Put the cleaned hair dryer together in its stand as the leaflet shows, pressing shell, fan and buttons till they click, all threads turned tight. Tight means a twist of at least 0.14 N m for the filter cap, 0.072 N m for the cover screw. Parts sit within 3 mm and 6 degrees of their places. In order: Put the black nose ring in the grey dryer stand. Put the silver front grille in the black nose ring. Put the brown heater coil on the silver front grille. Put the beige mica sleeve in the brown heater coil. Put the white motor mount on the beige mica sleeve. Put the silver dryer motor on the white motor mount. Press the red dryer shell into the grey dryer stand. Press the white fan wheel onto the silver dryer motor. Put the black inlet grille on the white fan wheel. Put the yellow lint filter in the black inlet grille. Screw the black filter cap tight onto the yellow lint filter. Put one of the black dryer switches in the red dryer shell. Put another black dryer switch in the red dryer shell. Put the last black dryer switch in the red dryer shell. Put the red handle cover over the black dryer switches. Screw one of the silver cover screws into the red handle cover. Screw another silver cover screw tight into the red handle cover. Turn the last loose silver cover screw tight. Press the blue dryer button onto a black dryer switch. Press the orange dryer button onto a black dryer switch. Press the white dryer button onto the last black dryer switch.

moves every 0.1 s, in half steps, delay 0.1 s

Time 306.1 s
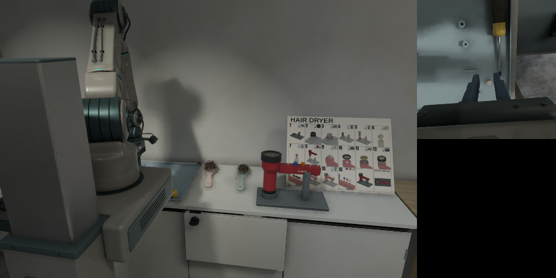C518 R424623516501600499479500402026e419479496

R461532507
R480518503
hold
hold
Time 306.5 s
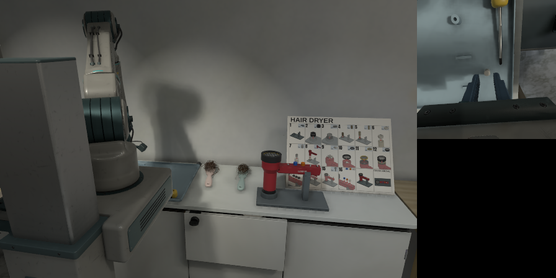C518 R417629517501600500479500402026e415484498

hold
hold
R500516502500500502500
R500532500
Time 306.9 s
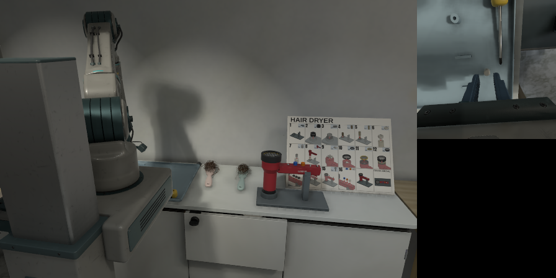C518 R417629517501600500479500402026e416484499

R502538500500500502500
R500528500
R500516500
hold
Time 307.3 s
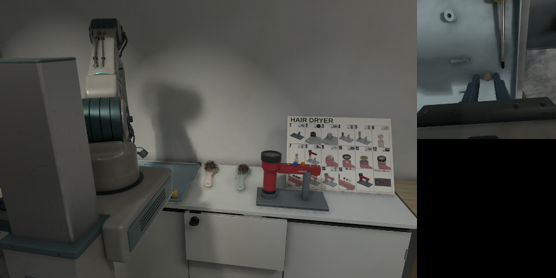C518 R417635517499600500479500402026e418489503

R500502500
hold
R500500500500500500481
R500500500
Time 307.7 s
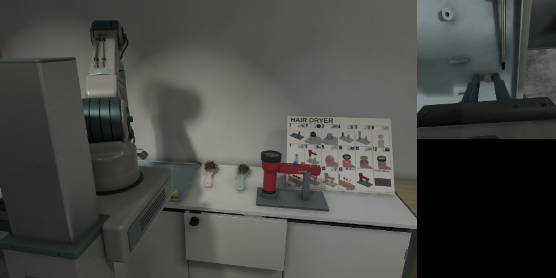C518 R417636517499600500479500402020e419490503

hold
hold
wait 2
R500484500
R506468499
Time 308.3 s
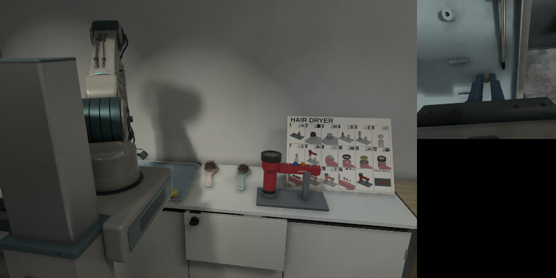C518 R417635517499600500479500402013e418489503

R528454494
R553450489
R581448486
R598446481500500500500
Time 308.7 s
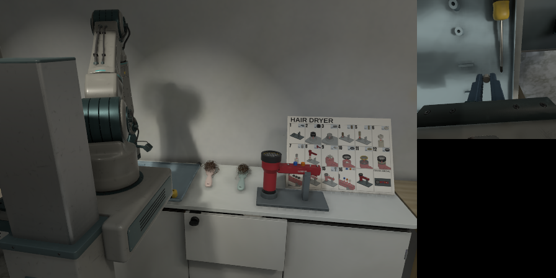C518 R427625516499600500479500402013e425480497

R606448480
R609450482
R610454480e575464456
R610456480500500498500e571466453
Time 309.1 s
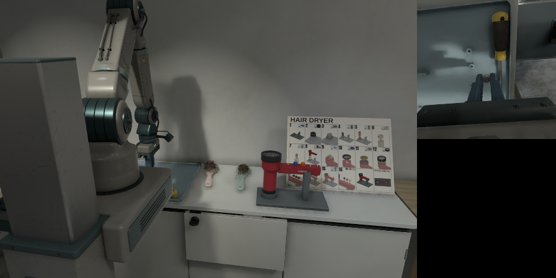C518 R448615512499600500479500402013e442471489

R612456480
R611458482
R613458482
R612460480
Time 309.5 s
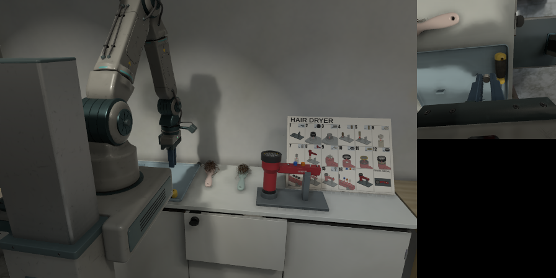C518 R471606508499600500479500402013e455466479

R615462481
R613464482
R613464482500500498500
R614464479
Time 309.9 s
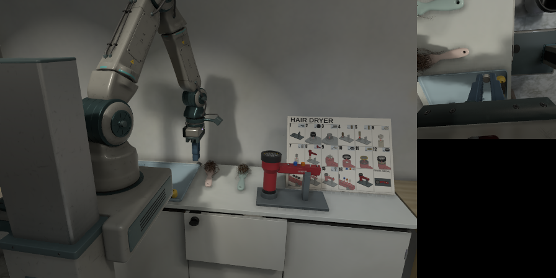C518 R494599504500600500479500402013e464463471

R614464479
R617466481
R615470481
R614472479
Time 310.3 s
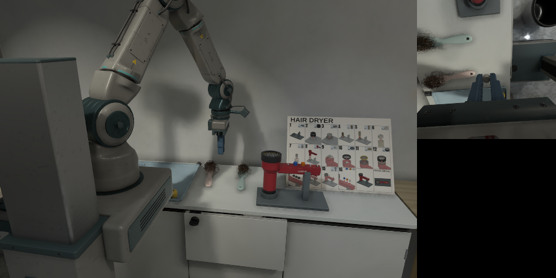C518 R517592500500600500479500402013e473464466

R614472479
R616472479e552522483
R617476481e557528485
R618478479
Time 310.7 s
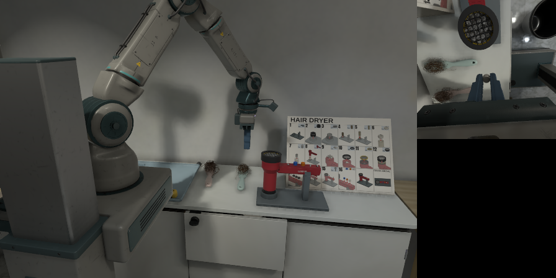C518 R540586496500600500479500402013e483469463

R618482479
R618486479
R618492479
R619500481
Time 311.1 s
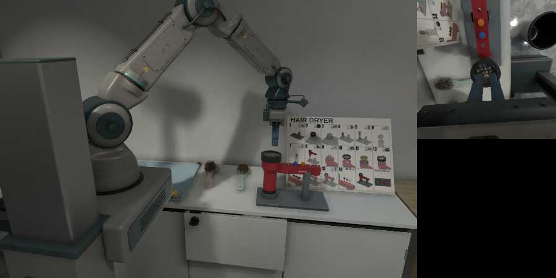C518 R564583491500600500479500402013e496478461

R616512479
R608524480
R585538485
R557548491
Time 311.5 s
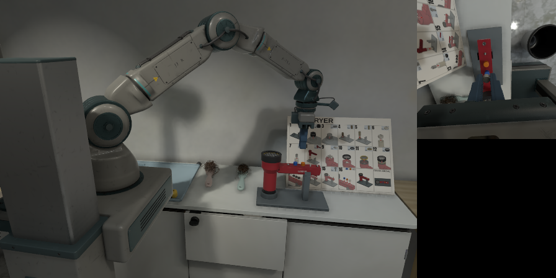C518 R586588487499600500479500402013e509494460

R532546496
R516536498
R506520499
hold
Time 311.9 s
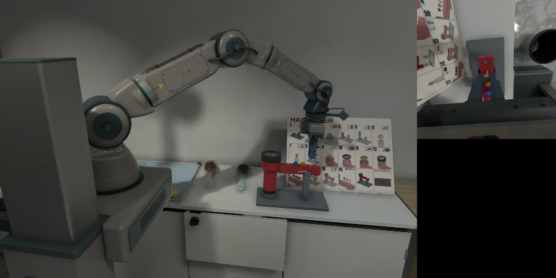C518 R590595487500600500479500402013e513502461

hold
hold
R498502500
R498506500
R496510501
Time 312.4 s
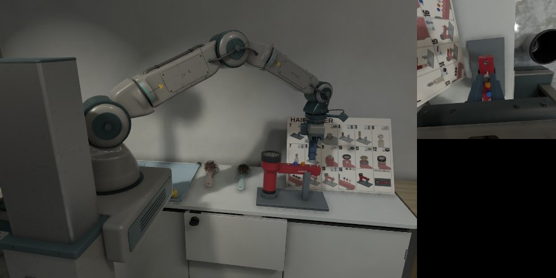C518 R590596487500600500479500402013e513502461

R496512499
R498512498
R500512500
R500512500
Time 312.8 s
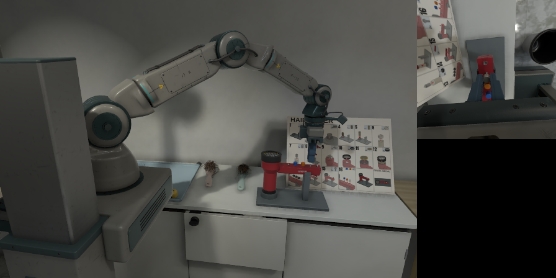C518 R590598487500600500479500402013e514502461

R500512500
R500512500
R500512500
R500512500
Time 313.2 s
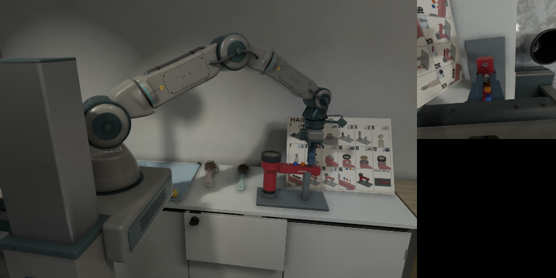C518 R590601487500600500479500402013e514504461

R500512500
R500512500
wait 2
R500504500
R500500500
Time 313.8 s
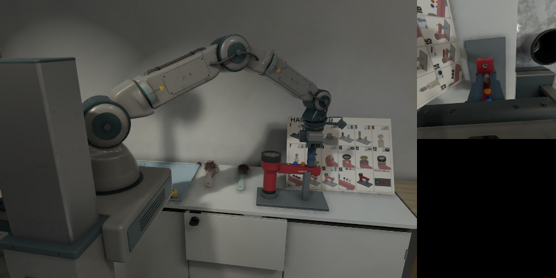C518 R590602487500600500479500402013e514504461

R500498500
R500498500500500500510
R500498500500500500509
hold
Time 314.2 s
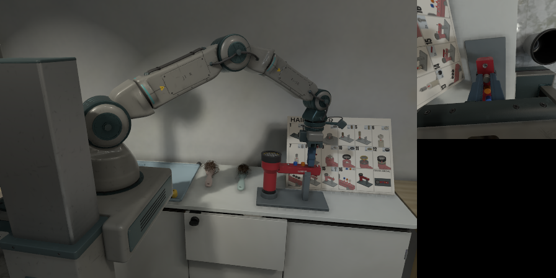C518 R590601487500600500479500402022e514504461

hold
R500498500
R500486500
R500468500
R495446493
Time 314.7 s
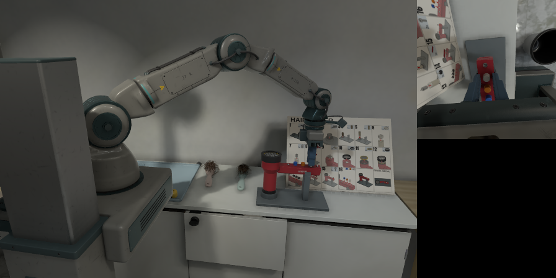C518 R590599487500600500479500402022e514503461

R490430483
R482414468
R476408455500500500538
R471414447
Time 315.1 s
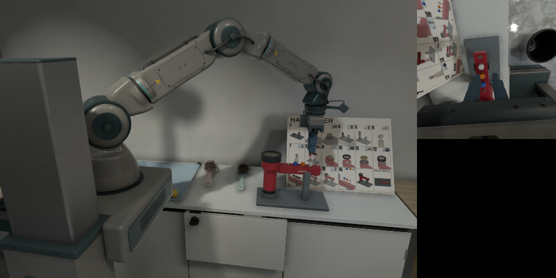C518 R587582481500600500479500402034e508490457

R471432447
R476460455
R482484466
R490496481
